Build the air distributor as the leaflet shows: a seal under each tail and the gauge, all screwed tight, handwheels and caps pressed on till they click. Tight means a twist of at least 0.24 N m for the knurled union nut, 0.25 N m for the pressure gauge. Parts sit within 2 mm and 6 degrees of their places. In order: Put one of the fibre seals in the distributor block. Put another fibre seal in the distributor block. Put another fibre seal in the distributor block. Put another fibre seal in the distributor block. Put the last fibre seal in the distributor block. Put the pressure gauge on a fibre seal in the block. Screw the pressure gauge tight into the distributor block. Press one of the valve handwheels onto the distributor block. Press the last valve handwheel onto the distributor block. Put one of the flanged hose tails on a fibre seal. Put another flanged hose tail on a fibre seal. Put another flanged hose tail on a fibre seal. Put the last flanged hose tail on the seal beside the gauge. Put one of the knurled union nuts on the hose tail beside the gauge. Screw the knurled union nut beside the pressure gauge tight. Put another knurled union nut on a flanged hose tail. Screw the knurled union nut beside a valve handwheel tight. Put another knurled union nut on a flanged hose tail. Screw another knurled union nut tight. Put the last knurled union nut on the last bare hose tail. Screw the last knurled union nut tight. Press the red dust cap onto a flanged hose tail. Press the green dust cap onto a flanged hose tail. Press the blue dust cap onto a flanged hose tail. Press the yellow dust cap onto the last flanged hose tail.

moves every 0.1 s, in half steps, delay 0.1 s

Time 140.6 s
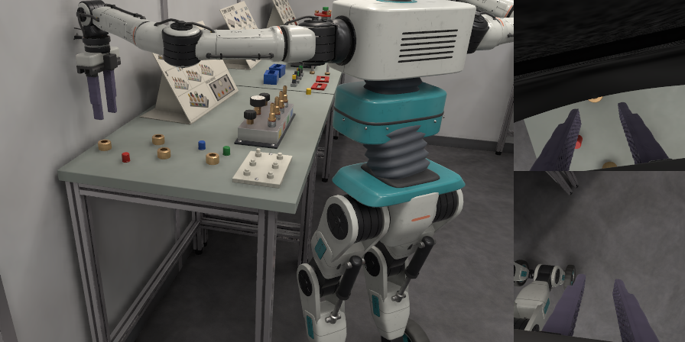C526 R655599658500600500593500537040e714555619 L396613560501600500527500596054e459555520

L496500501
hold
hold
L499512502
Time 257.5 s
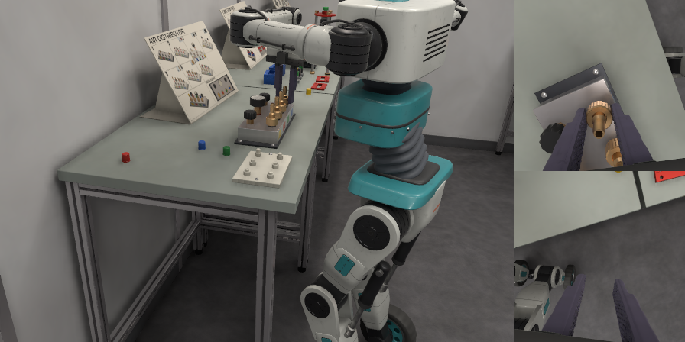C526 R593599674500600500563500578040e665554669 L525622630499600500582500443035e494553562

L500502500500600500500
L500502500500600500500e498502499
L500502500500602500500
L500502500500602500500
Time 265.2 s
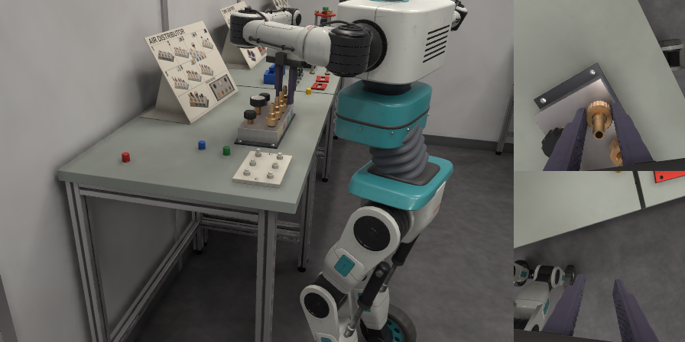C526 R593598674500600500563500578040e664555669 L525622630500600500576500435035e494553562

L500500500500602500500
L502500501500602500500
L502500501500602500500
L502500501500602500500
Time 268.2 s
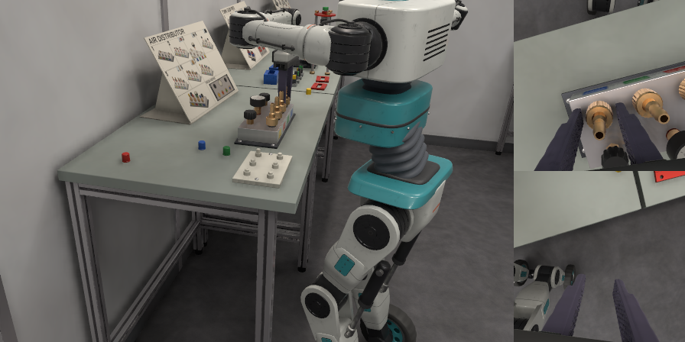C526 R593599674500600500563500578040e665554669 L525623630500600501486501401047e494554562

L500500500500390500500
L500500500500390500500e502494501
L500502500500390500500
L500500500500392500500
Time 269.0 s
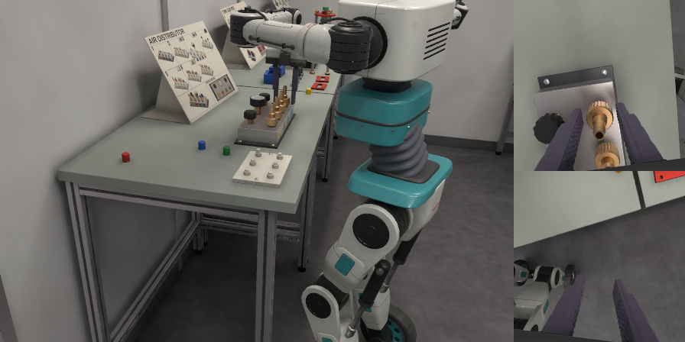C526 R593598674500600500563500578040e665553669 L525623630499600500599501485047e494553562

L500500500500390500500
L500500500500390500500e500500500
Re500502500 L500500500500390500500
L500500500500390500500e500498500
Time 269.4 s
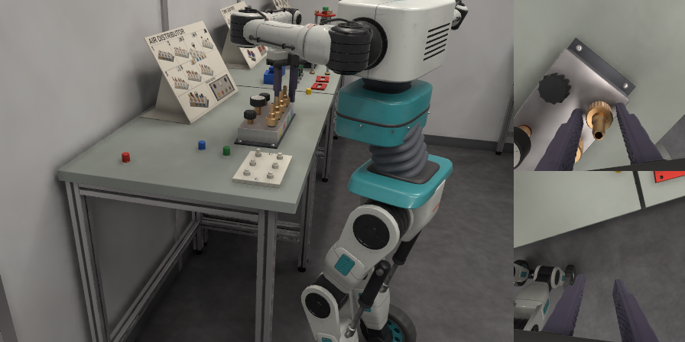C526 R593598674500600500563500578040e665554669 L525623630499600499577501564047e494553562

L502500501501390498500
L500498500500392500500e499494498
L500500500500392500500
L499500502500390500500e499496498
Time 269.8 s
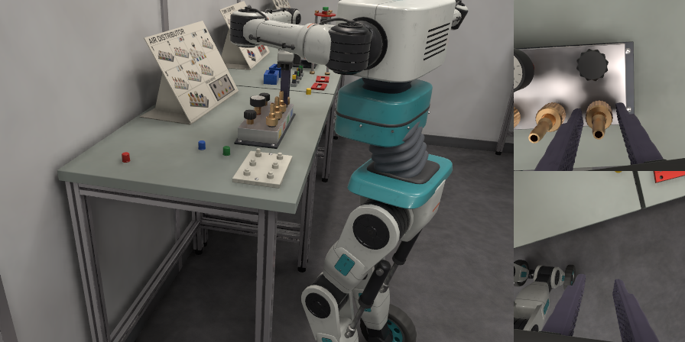C526 R593599674500600500563500578040e665554669 L525623630500600499505501600047e494552562

L500500500500398500500
L500500500500436500500
hold
L500500500
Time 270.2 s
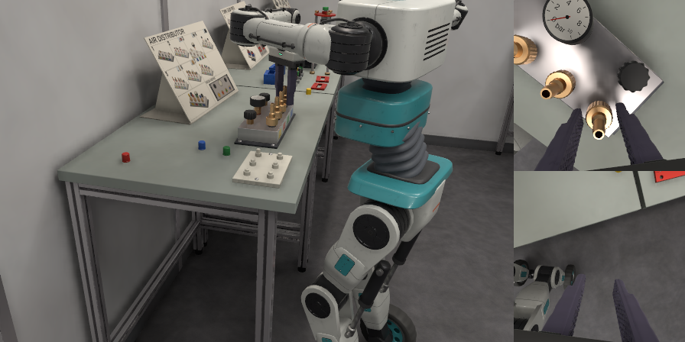C526 R593599674500600500563500578040e665554669 L525623630501600499440501580047e494552562

L500500500502500501475
hold
hold
hold
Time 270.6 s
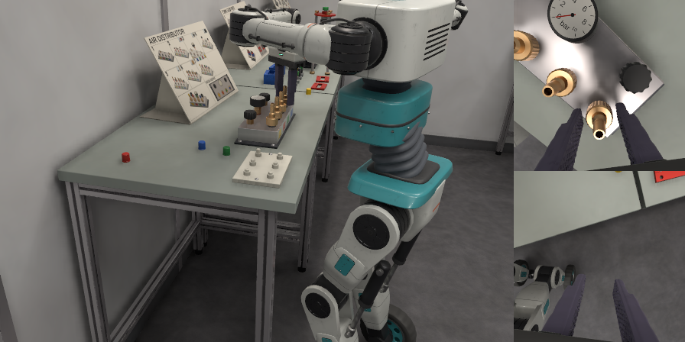C526 R593599674500600500563500578040e665554669 L525623630501600500439500579047e494552562

hold
hold
L500500500500508500500
L500500500498544499500
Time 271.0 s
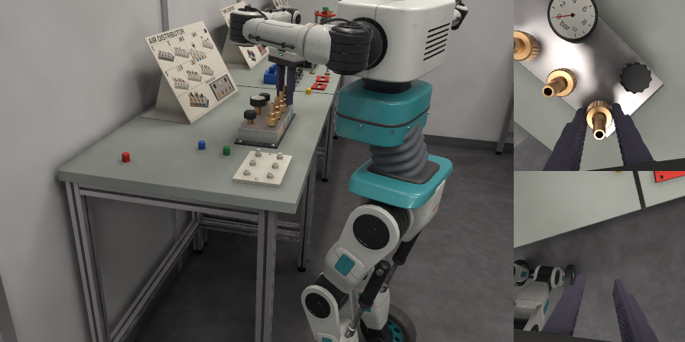C526 R593599674500600500563500578040e665554669 L525623630501600500439500580036e494552562

L500500500498582499500e502498501
L500500500500598500500
L500500500500600500500
L500500500500602500500
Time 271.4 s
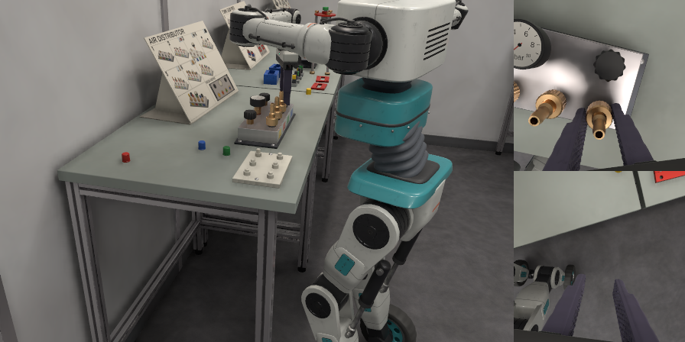C526 R593599674500600500563500578040e665554669 L525623630500600500505500600036e494553562

Re500502500 L500500500500602500500e501496502
L500500500500602500500
L500500500500602500500
L499500502500602500500
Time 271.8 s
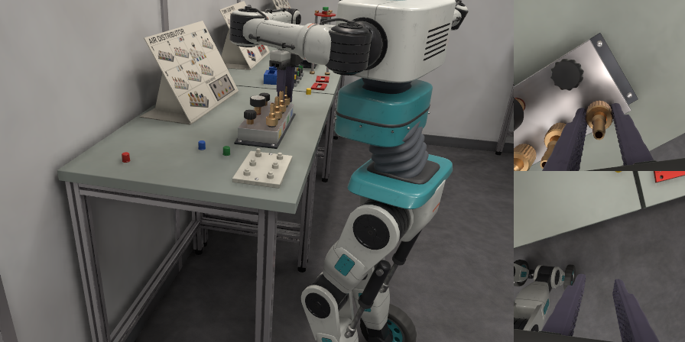C526 R593599674500600500563500578040e665554669 L525623630500600500567500575036e494552562

L499500502500602500500
L499500502500602500500e502496501
L499500502500602500500
L499500502500602500500
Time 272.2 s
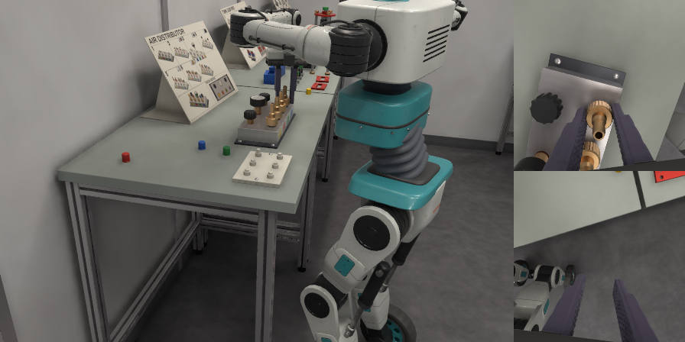C526 R593599674500600500563500578040e665555669 L525623630500600500600500506036e494553562

L499500502500602500500
L499500502500602500500e500496500
L499500502500602500500
L501500502500602500500
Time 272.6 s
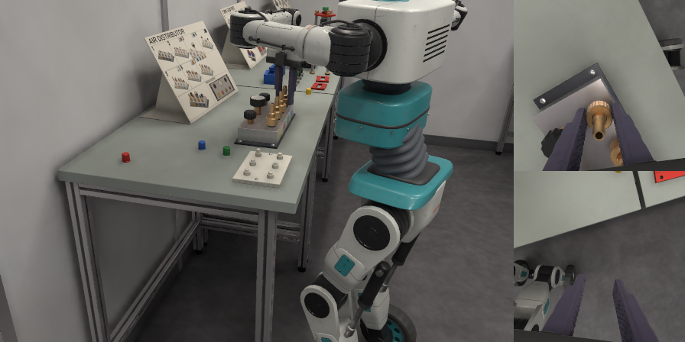C526 R593598674500600500563500578040e664555669 L525623630500600500576500435036e494553562

L501500502500602500500
L502500501500602500500e499500498
L502500501500602500500
L502500501500604500500
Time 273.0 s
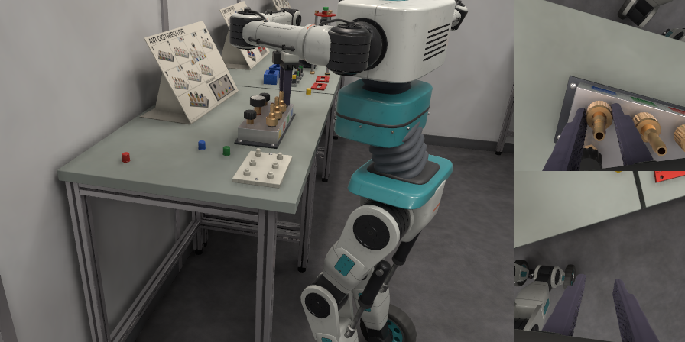C526 R593599674500600500563500578040e665554669 L525623630499600500499500400036e494554562

L502500501500604500500e501496498
L502500501500602500500
L502500501500602500500
L502500501500602500500
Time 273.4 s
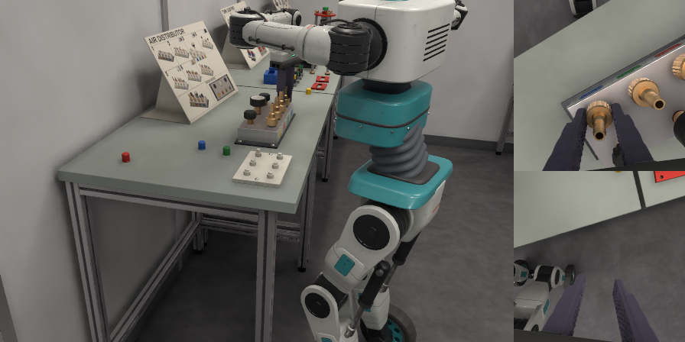C526 R593599674500600500563500578040e665554669 L525623630500600501436500423036e493554562

L502500501500602500500
L500500500498602499500e498498499
L500500500498594499500
L500500500500558500500
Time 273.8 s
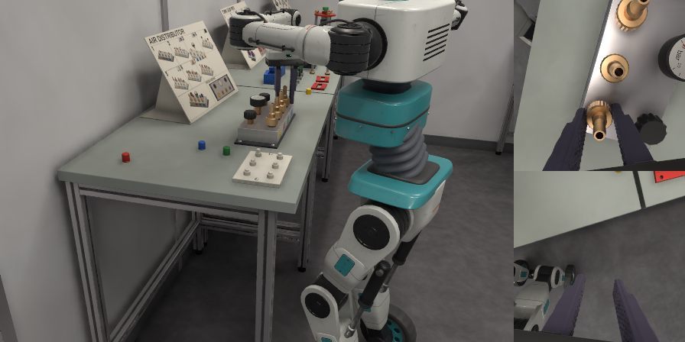C526 R593599674500600500563500578040e665554669 L525623630500600500401500490036e493554562

L500500500500520500500
L500500500500504500500
hold
L500500500500500500514
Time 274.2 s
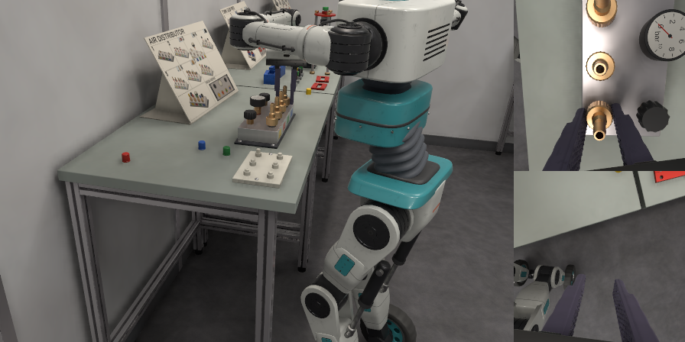C526 R593599674500600500563500578040e665554669 L525623630500600500400500507036e494554562

L500500500500500500511
hold
hold
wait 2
L500500500500492500500
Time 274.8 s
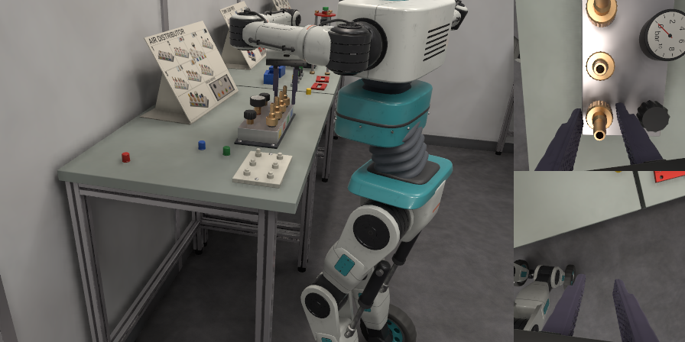C526 R593599674500600500563500578040e665554669 L525623631500600500400500507047e494555562

L500500500500456500500
L500500500500418500500e498496499
L500500500500402500500
L500498500500398500500
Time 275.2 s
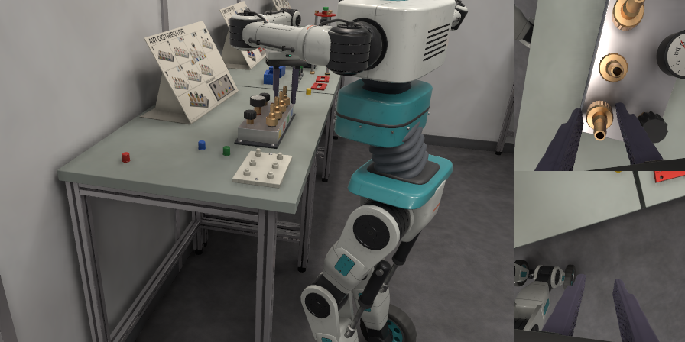C526 R593599674500600500563500578040e665554669 L525623631500600500406500466047e494554562

L500500500500398500500e498498499
L500500500500398500500
L500500500500398500500
L500500500500398500500e500496500
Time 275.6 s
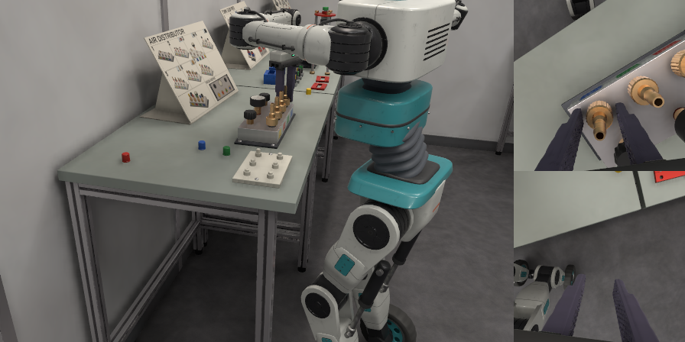C526 R593599674500600500563500578040e665554669 L525623631500600501448501414047e493554562

L500500500500398500500
L500500500500398500500
Re500502500 L500500500500398500500e501496502
L500500500500398500500
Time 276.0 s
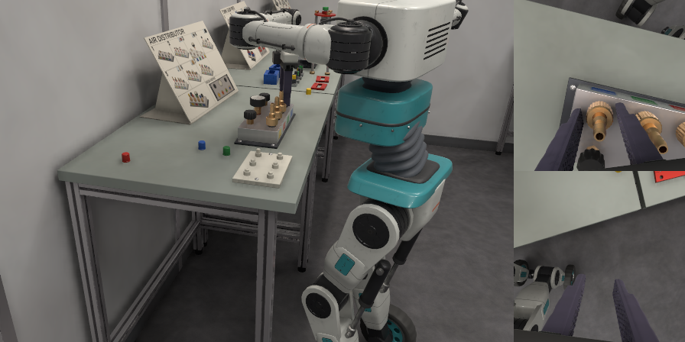C526 R593599674500600500563500578040e665554668 L525623630500600501523501403047e494554562

L500500500500398500500
Re500502500 L501500498498400499500e501498502
L500500500500400500500
L500500500500398500500
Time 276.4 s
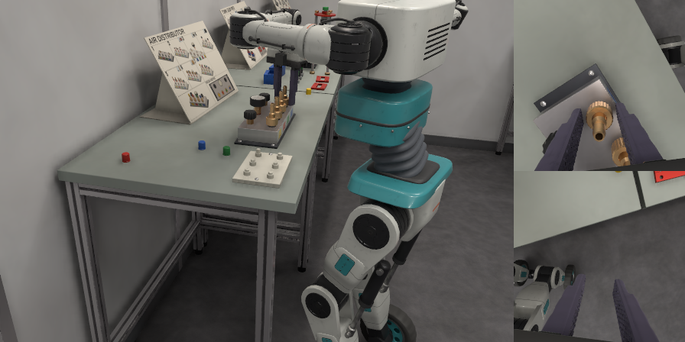C526 R593599674500600500563500578040e665554669 L525623630500600500585500447047e494553562

Re500502500 L500500500500398500500e502496501
L500500500500398500500
L500500500500398500500
L500500500500398500500
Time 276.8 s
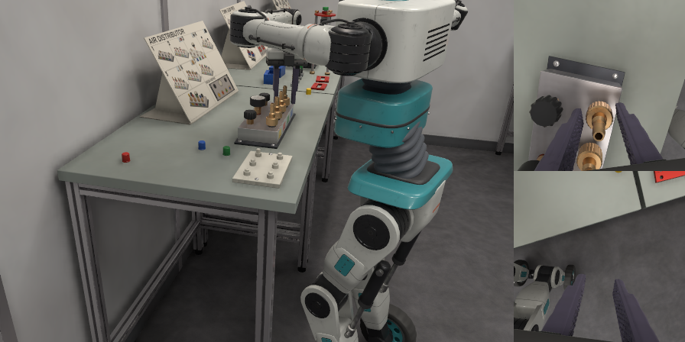C526 R593599674500600500563500578040e665554669 L525623630499600500598501521047e494553562

L500500500500398500500e500498500
L500500500500398500500
Re500500500 L500500500500398500500e500494500
L500502500500398500500
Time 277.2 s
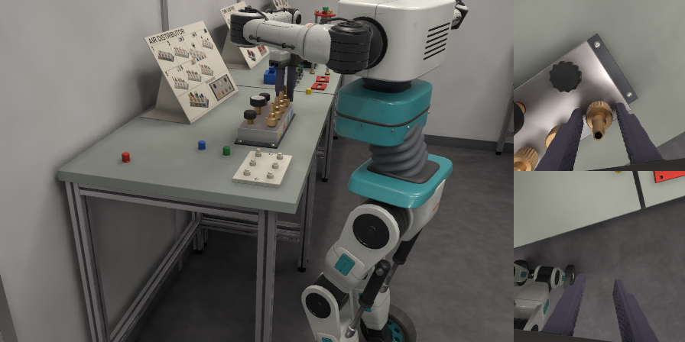C526 R593598674500600500563500578040e665554669 L525623630500600499555501584047e494553562

L500500500500398500500
Re500502500 L502498501501398498500e499496498
L500500500500398500500
L500500500500406500500
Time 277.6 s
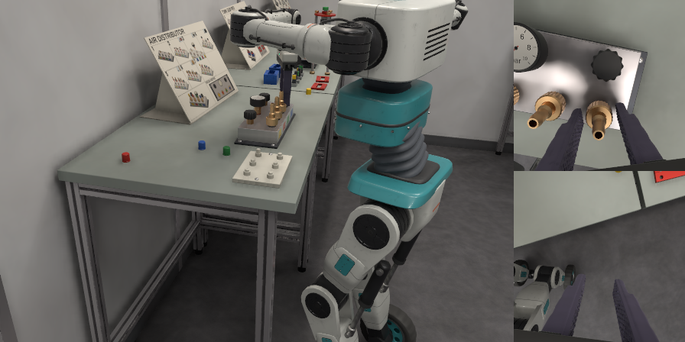C526 R593599674500600500563500578040e665554669 L525623630501600499480501598047e494552562

L500500500502442501500
L500500500502480501500
hold
L500500500500500500475
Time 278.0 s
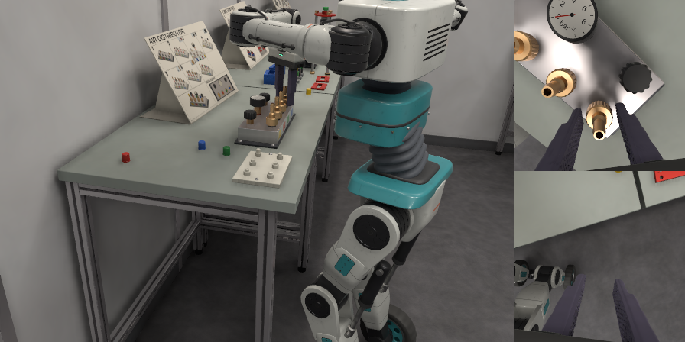C526 R593599674500600500563500578040e665554669 L525623630500600500439500579047e494552562

hold
hold
hold
hold
hold
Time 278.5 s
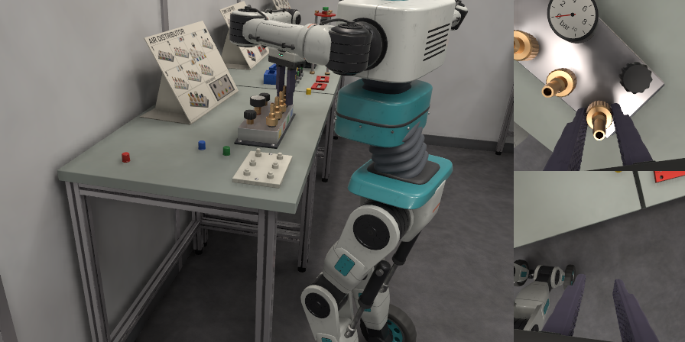C526 R593599674500600500563500578040e665554669 L525623630500600500439500579035e494552562

L500500500498508499500
L500500500498546499500
L500500500500586500500e500498500
L500500500500604500500
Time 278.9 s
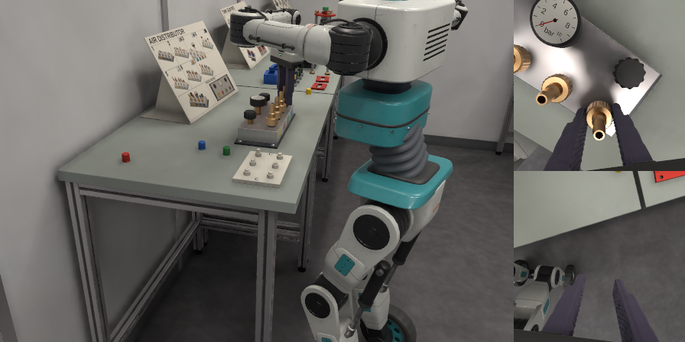C526 R593599674500600500563500578040e665554669 L525623630500600500459500591035e494553562

L500500500500606500500
L500500500500606500500
L500500500500608500500e502498501
L500500500500608500500
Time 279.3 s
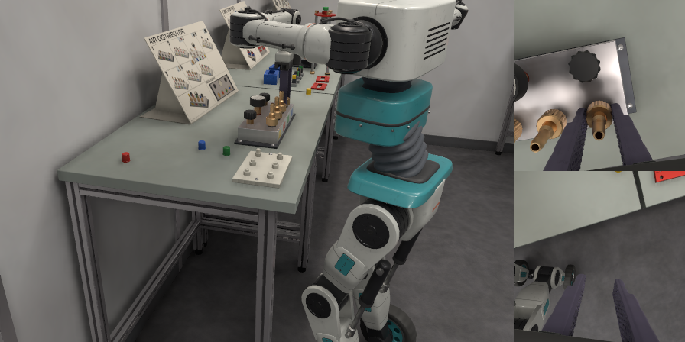C526 R593599674500600500563500578040e665554668 L525623630500600500538500593035e494553562

L500500500500606500500
L499500502500606500500e500500500
L499500502500608500500
L499500502500608500500
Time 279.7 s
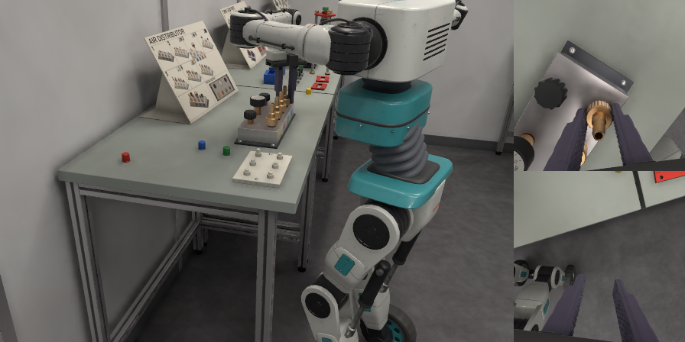C526 R593598674500600500563500578040e665554669 L525623630500600500593500536035e494553562

L499500502500608500500
Re500502500 L499500502500608500500e502496501
L499500502500606500500
L499500502500606500500
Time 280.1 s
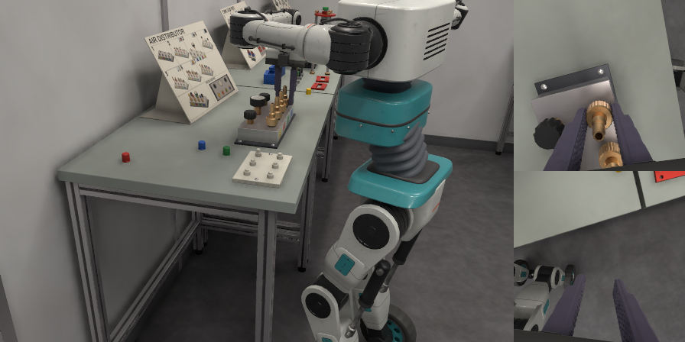C526 R593599673500600500563500578040e665554669 L525623630500600500590500456035e494554562

L499500502500608500500
Re500502500 L501500502500608500500e500496500
L502500501500606500500
L502500501500606500500
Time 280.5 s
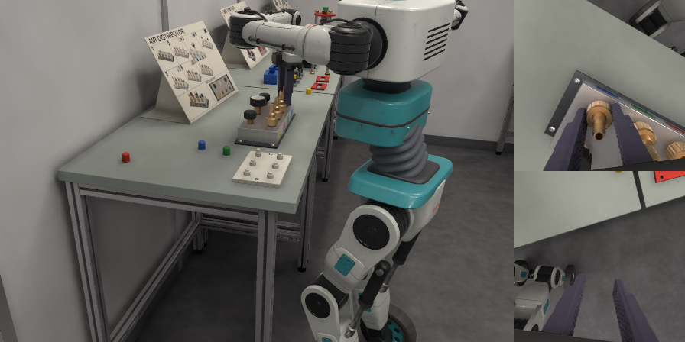C526 R593599674500600500563500578040e665554669 L525623630500600500530500405035e494554562

L502500501500608500500
L502500501500608500500e498500499
L502500501500602500500
L502500501500580500500
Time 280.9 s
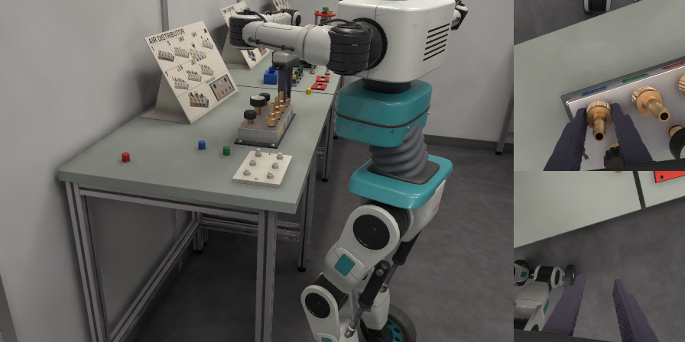C526 R593599674500600500563500578040e665554669 L525623630500600501451501413035e493554562

L502500501500556500500
L502500501500546500500
L500500500500546500500
L500498500500546500500e499494502
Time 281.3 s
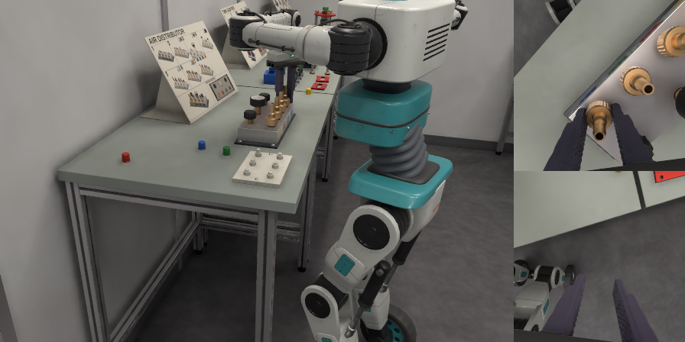C526 R593599674500600500563500578040e665554669 L525623630500600500417500444035e494555562

L500498500500546500500
L500500500500546500500
L500500500500542500500
L500500500500526500500
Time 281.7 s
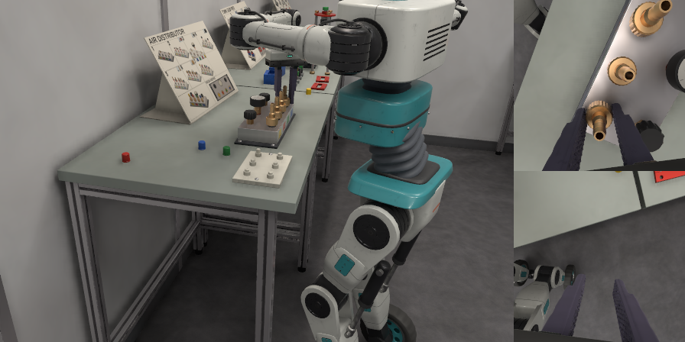C526 R593599674500600500563500578040e665554669 L525623631500600500405500470036e494554562

hold
hold
L500500500500512500500
L500500500500524500500
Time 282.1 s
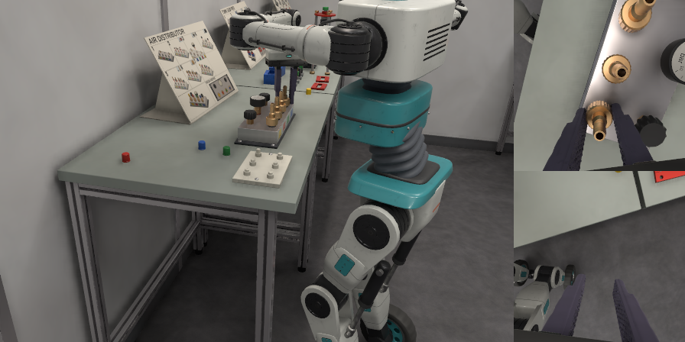C526 R593599674500600500563500578040e665554669 L525623631500600500402500479035e494554562

L500500500500530500500
L500500500500530500500
L500500500500494500500
hold
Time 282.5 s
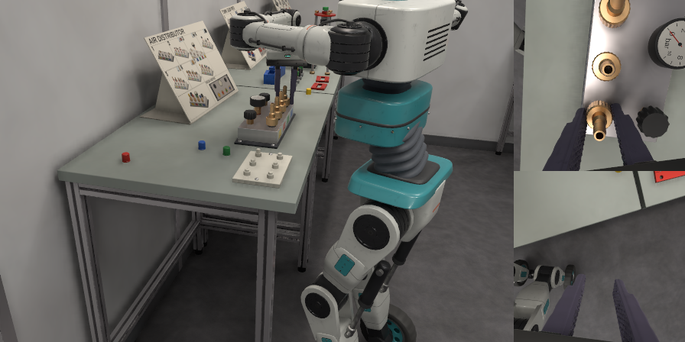C526 R593599674500600500563500578040e665554669 L525623631500600500400500496035e494555562

hold
hold
hold
L500500500500514500500
L500500500500528500500
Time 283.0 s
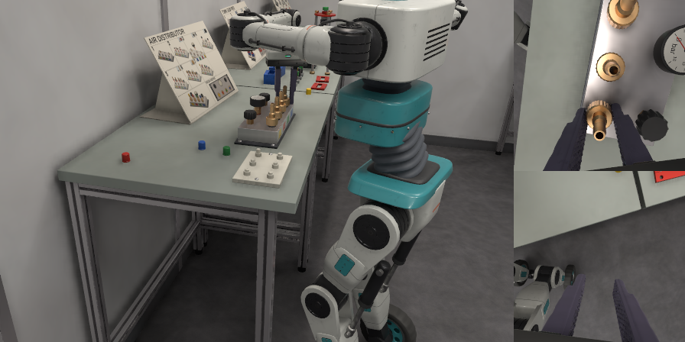C526 R593599674500600500563500578040e665554669 L525623631500600500400500492035e494555562

L500500500500524500500
hold
hold
L500500500500502500515
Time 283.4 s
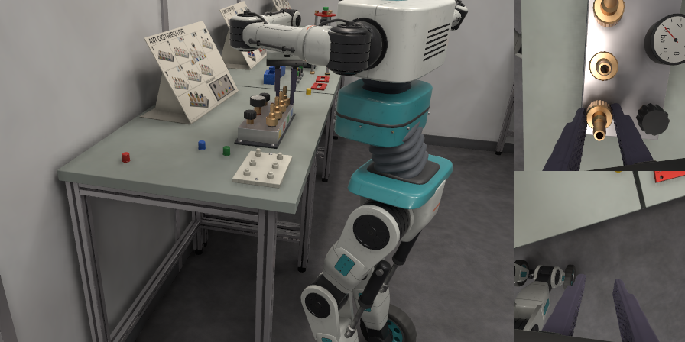C526 R593599674500600500563500578040e665554669 L525623631500600500400500501036e494555562

L500500500500502500512
hold
hold
L500496500
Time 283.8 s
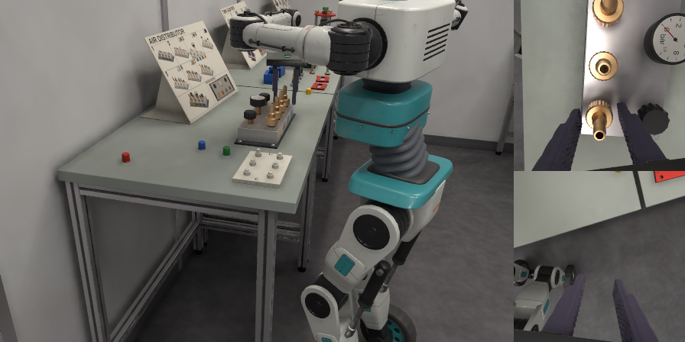C526 R593599674500600500563500578040e665554669 L525623631500600500400500502051e494555562

L500480500
L500460500500500500491
L497438497500490500500
L491420494500478500500e496456493
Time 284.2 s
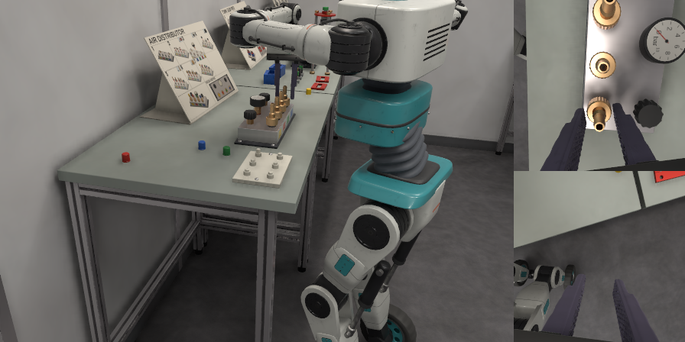C526 R593599674500600500563500578040e665554669 L525617631500600500400500501038e494553562

L476414481500470500500e486450482
L461420469500466500500e476452467
L446444456500464500500
L436468447498460499500
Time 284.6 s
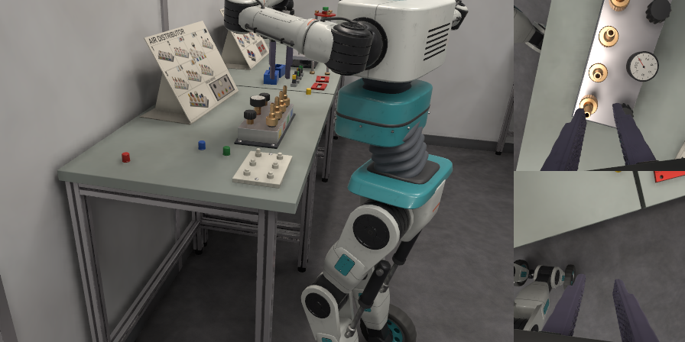C526 R593599674500600500563500578040e665554669 L518599625500600501403500478038e491543557

L430488446498452499500
L428504443498444499500
L425516440498448499500
L422522437500458500500e462512426
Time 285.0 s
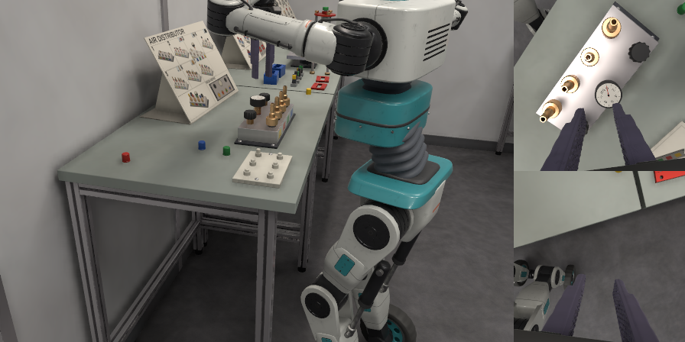C526 R593599674500600500563500578040e665554669 L503598613500600501418500443038e481542544

L422524437500462500500e467510423
L422524437498464499500e474508427
L422524437498466499500
L420524437499466502500
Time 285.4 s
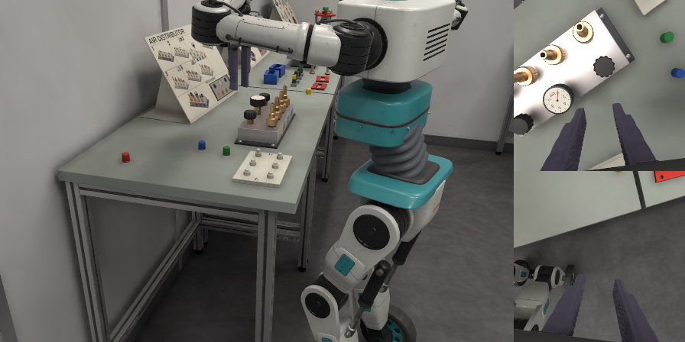C526 R593599674500600500563500578040e665554669 L486603598500600501438501422038e474545526

L420524437499464502500
L422524437498464499500
L420524437498464499500
L420524437500464500500
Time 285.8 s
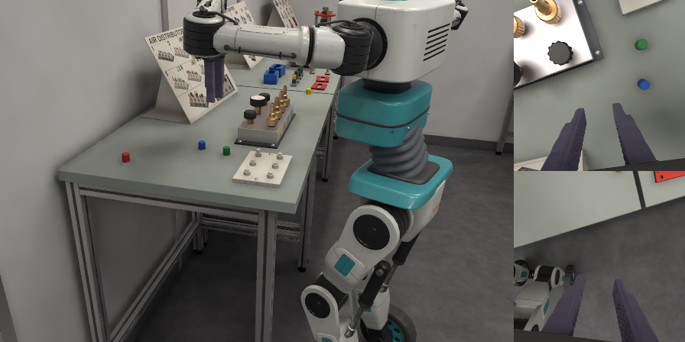C526 R593599674500600500563500578040e665554669 L469608584500600500461500408038e472549511

L422524437499464502500e501508444
L421524439499464502500e503504451
L422524437500466500500e504508455
L420524437500466500500e503512466
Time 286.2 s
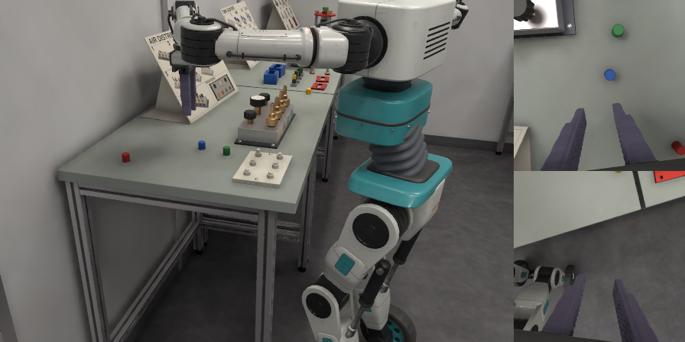C526 R593599674500600500563500578040e665553668 L452614570500600501488501401038e472551499

L420524437499464502500e503508472
L422524437499464502500e504506476
L422524437499464502500
L420522437499464502500
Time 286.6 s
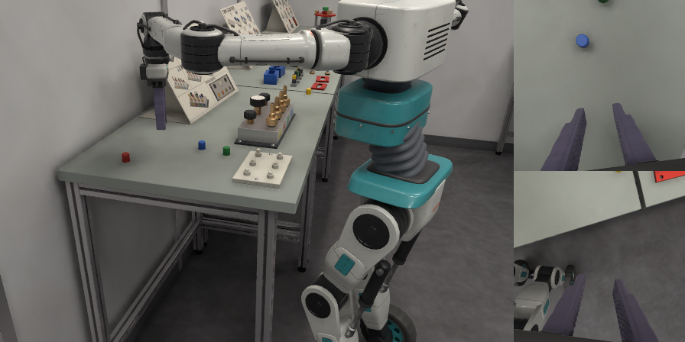C526 R593599674500600500563500578040e665554669 L434619555500600500515500401038e473553491

L423524440500466500500
L428522443500468500500
L444516456499476502500
L462510471499484504500
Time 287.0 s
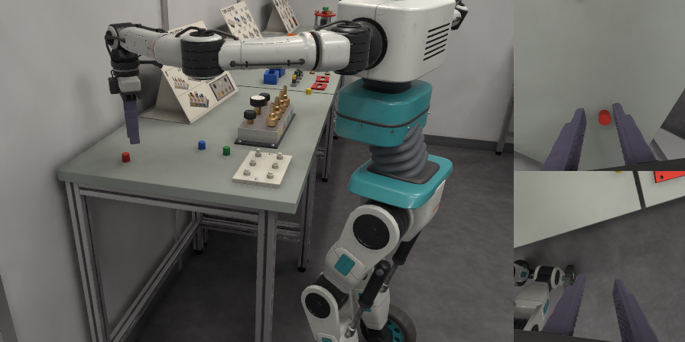C526 R593599674500600500563500578040e665554669 L418624542501600501540500408038e473556491

L481506487499492502500
hold
hold
hold
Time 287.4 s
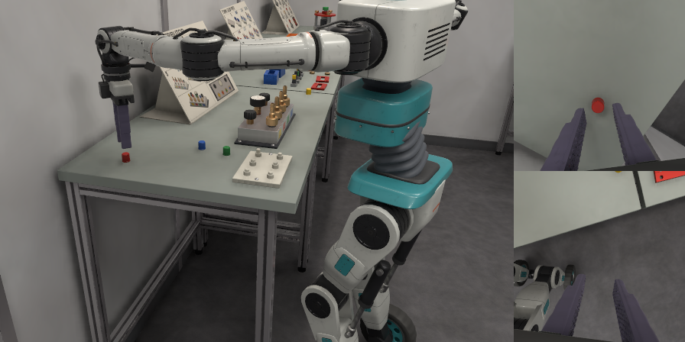C526 R593599674500600500563500578040e665554669 L415625539500600501545500410038e473556492

L498512501498500501500
L497528503
L499538504
L499536502
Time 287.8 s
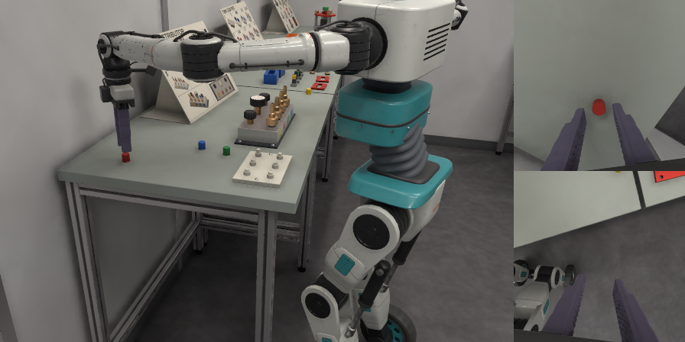C526 R593599674500600500563500578040e665554669 L414629540500600499545500410038e473557493

L499532502e498504506
L499526502e502502501
L499514502
hold
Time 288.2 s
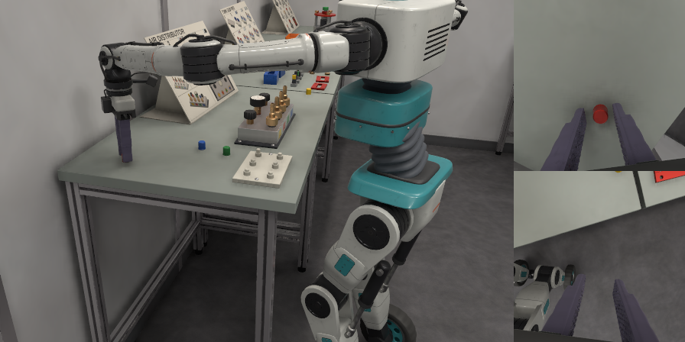C526 R593599674500600500563500578040e665554669 L414636540500600499544500410038e473559494

hold
L500498500500500500472
hold
hold
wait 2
